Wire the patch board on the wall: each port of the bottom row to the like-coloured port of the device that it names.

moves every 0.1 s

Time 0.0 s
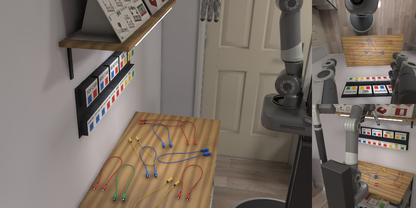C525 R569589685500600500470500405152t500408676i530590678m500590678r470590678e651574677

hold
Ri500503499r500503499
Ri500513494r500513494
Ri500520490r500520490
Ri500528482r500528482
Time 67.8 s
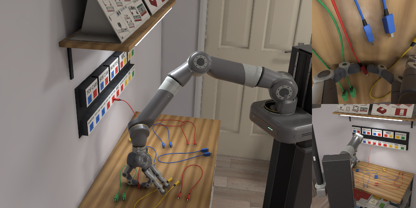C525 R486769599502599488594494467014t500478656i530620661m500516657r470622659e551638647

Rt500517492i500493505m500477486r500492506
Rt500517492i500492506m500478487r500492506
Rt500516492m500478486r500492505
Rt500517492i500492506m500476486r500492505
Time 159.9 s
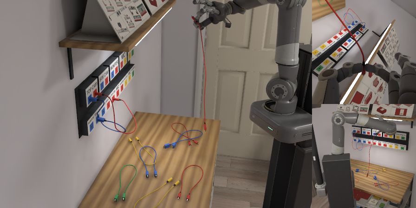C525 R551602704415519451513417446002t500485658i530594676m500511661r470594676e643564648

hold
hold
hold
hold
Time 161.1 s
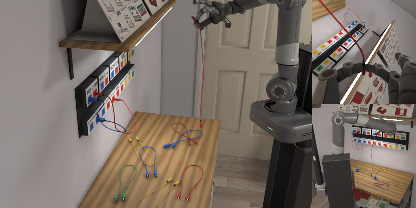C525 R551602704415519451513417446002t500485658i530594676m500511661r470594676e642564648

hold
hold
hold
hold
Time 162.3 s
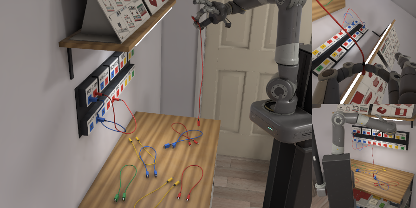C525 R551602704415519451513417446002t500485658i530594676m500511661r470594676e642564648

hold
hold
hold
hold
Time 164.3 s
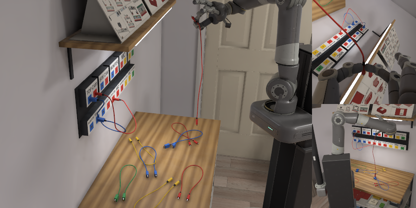C525 R551602704415519451513417446002t500485658i530594676m500511661r470594676e643564648

R489511480498498499500
R484517470497497498500
R480521462497496497500
R478524458497495496500
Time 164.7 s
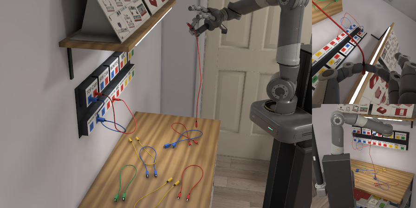C525 R545608694417518447513414450002t500485658i530594676m500511661r470594676e645564646

R476525457496495496500
R476525457496495497500
R477526457496495497500
R477526457497496496500
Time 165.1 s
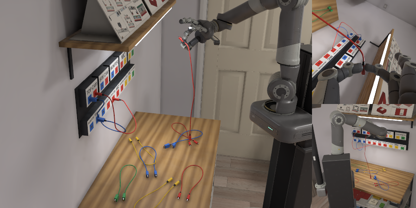C525 R534620672423519438512411457002t500485658i530594676m500511661r470594676e643564646

R477527459497496496500
R478529461496495496500
R479533466496494495500
R479538470496494495500
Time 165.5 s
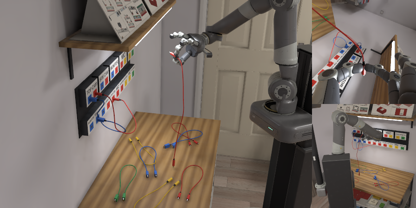C525 R524634655430520432509408463002t500485658i530594676m500511661r470594676e634565647

R481542475495494495500
R483546479495493494500
R483549482495493493500
R484551484495493493500
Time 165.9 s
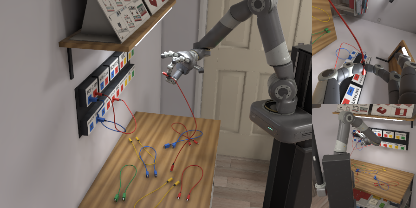C525 R516654645439521423504404471002t500485658i530594676m500511661r470594676e611571651

R484551484495493493500e444528508
R484550484496493494500
R482548485496493494500
R480544488496494494500
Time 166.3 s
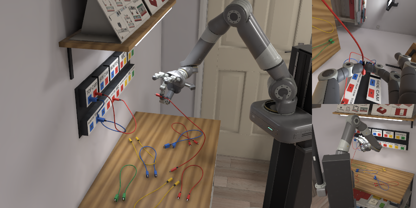C525 R509676637451520415498403478002t500485658i530594676m500511661r470594676e588584655

R475536492497495495500
R470527495499496496500
R464518500500498497500
R460510505500499498500
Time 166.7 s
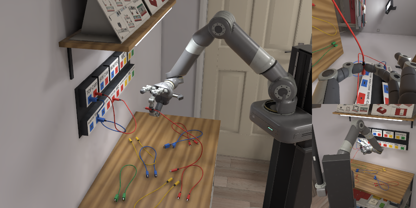C525 R496689635458520412493402481002t500485658i530594676m500511661r470594676e574598659

R456504509
R455500510500501500500
R458499509e485522503
R464499508
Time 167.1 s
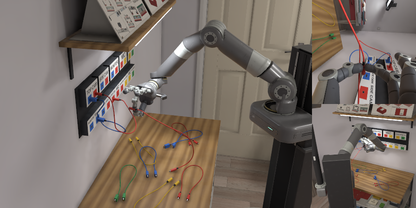C525 R477690639459520411492402481002t500485658i530594676m500511661r470594676e566609662

R472499506
R480498505
R489498503
R495499502
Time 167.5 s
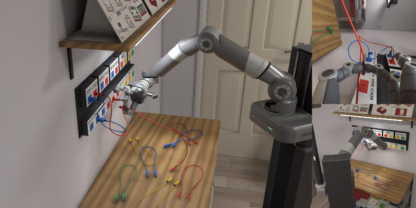C525 R467690641459521411492402481002t500485658i530594676m500511661r470594676e563614663

hold
hold
R500500500
hold
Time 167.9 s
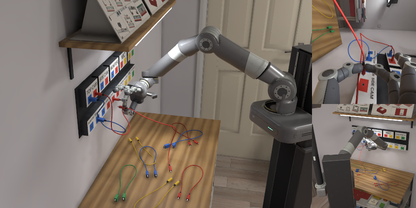C525 R467690641458520412492402481002t500485658i530594676m500511661r470594676e563614663

Rm500468475r500498501
Rr500495501
hold
Rr500496500
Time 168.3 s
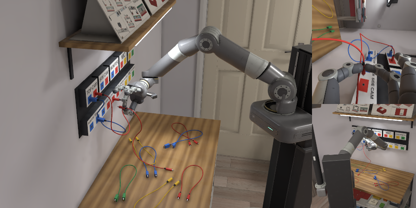C525 R467690641458520412492402481002t500485658i530594676m500511661r470590677e563614663

Rr500495500
Rr500495501
Rr500493501
hold
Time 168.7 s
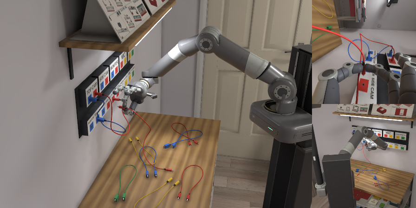C525 R467690641458520412492402481002t500485658i530594676m500511661r470584678e563614663

hold
hold
hold
hold
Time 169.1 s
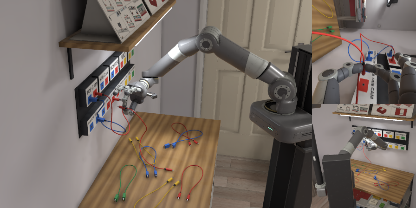C525 R467690641458520412492402481002t500485658i530594676m500511661r470581678e563614663

hold
hold
hold
hold
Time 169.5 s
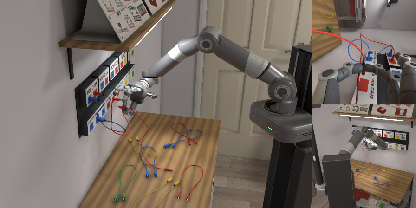C525 R467690641458520412492402481002t500485658i530594676m500511661r470581678e563614663

hold
hold
hold
R498499500
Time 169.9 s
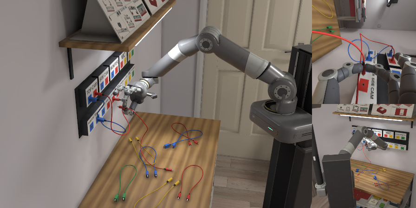C525 R467690641458520412492402481002t500485658i530594676m500511661r470581678e563614663

R495499501
R490500503
R486500504
R484500504
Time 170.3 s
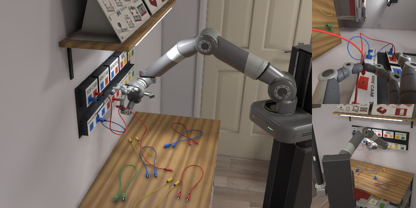C525 R463690642458521411492402481002t500485658i530594676m500511661r470581678e562618664

R485499504
R489499503
R492500502
R492500501
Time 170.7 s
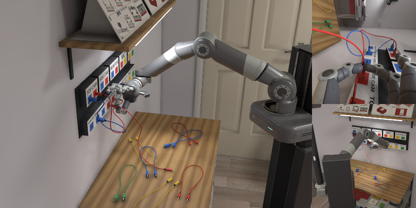C525 R458689644458521411492402481002t500485658i530594676m500511661r470581678e560622666

R493500501
R495500502
R496499504
R497499505
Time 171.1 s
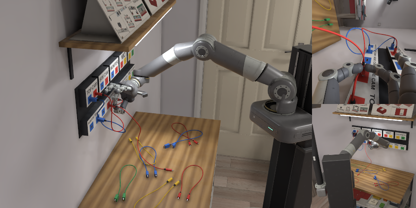C525 R455689644458521411492402481002t500485658i530594676m500511661r470581678e559624667

R498499506
R499499506
R499499506
hold
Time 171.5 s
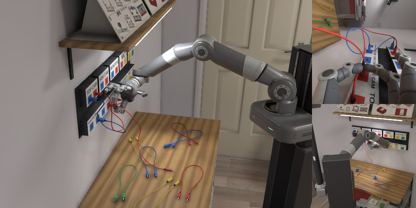C525 R455689645459521411492402481002t500485658i530594676m500511661r470581678e559625667

hold
R497499505
R496499505
R495499506
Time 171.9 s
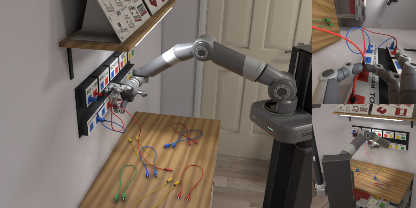C525 R455689645459521411492402481002t500485658i530594676m500511661r470581678e559625667

R493499506
R493499506
R494499505
hold
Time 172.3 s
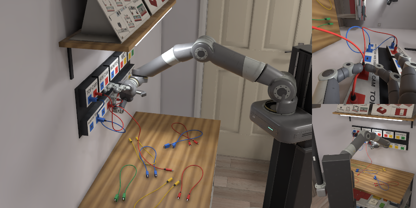C525 R454689645459521411492402481002t500485658i530594676m500511661r470581678e558627668

hold
R495499505
R494499505
hold
R493499505
hold
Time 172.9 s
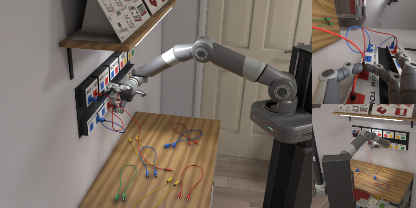C525 R454689646459521411492402481002t500485658i530594676m500511661r470581678e558627668

hold
R498499502
R501500500
R502500500500501501500
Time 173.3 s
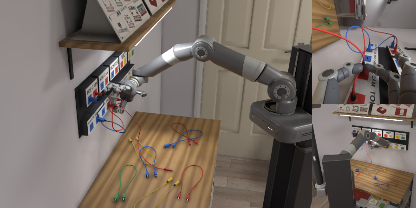C525 R454689645458520411492402481002t500485658i530594676m500511661r470581678e559625667

hold
hold
Rt500501499i500524486m500487490r500523492
Rt500489500m500513498r500543479
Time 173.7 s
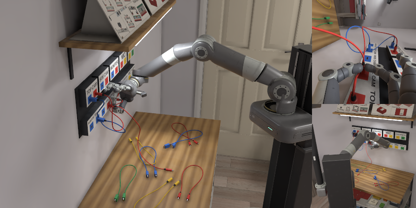C525 R454689645458520412493402481003t500485658i530605671m500511661r470590676e559625667

Rt500487500i500521487m500515497r500537482
Rt500486500i500511492m500517498r500532481
R501494501t500490500i500508494m500510500r500528480
Ri500506495m500501501r500529478
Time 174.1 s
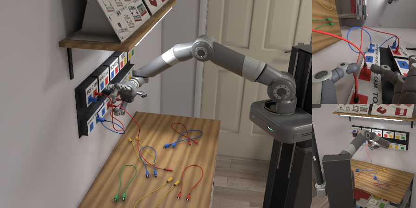C525 R455691645458522412491402480033t500471658i530622659m500527659r470601674e559625667

Rt500499500i500504497m500496501r500532475
Rt500503500m500495501r500535472
Rt500505501r500537470
Rr500538467
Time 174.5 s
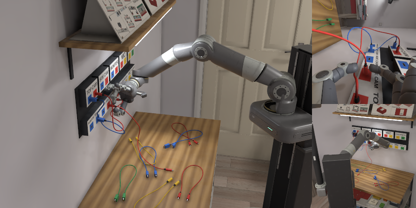C525 R455691645459522412491403480026t500473658i530625657m500523660r470602673e559625667

Rt500503500r500540464
R501492502r500541461
R503491504r500541460
R507490507r500542458
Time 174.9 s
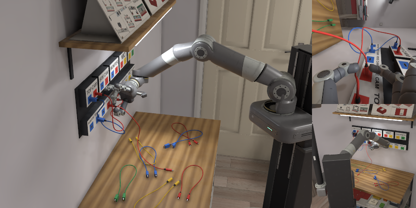C525 R455692645459524412489403479024t500475658i530625657m500523660r470605672e559625667

R514489512r500544455
R523491515r500545453
R530492515r500546451
R534494514r500545451
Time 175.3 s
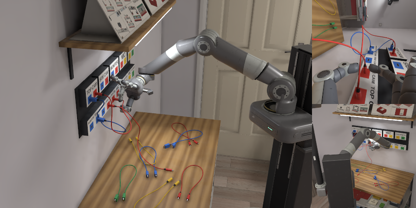C525 R464689651458522412491403480024t500475658i530625657m500522660r470635646e562619668

R536505512r500506492
R527509508r500494507e506493504
R522507506499499500500r500491510
R516504504r500490510
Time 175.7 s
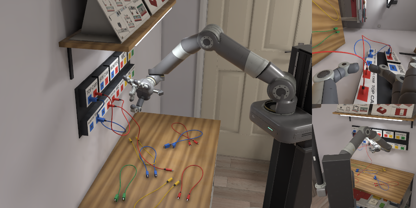C525 R476691654457520412493402481023t500476658i530625657m500522660r470630651e566614670

R509503502r500493507
hold
hold
hold
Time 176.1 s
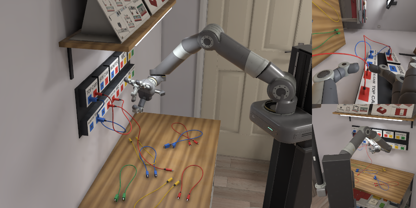C525 R477691654458520412493402481023t500476658i530625657m500522660r470625656e566613670

hold
hold
hold
hold
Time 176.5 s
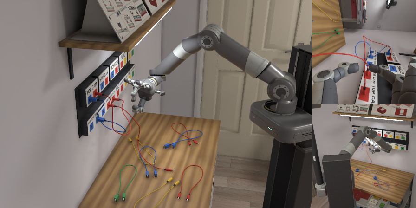C525 R477692654458520412493402481023t500476658i530625657m500522660r470625657e566613671

hold
R501499500
R503499499500502500500
R507498497499504501500
R516496493498509502500
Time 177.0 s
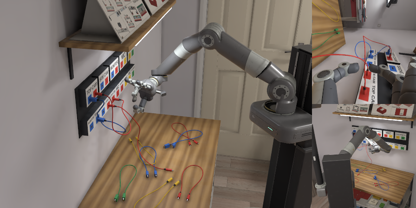C525 R478691654455519413493402482023t500476658i530625657m500522660r470625657e567611670

R525494489497515503500
R529493484496519504500
R529493480496520504500
R522495475496519503500
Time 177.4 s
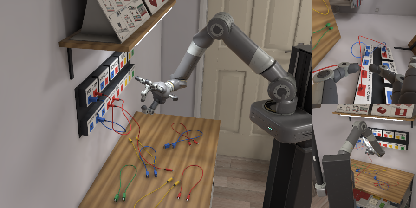C525 R488689649436513425494401488023t500476658i530625657m500522660r470625657e576597663

R512496471495518503500
R500498466496516504500e503491479
R490499463497514503500
R484501463497512502500
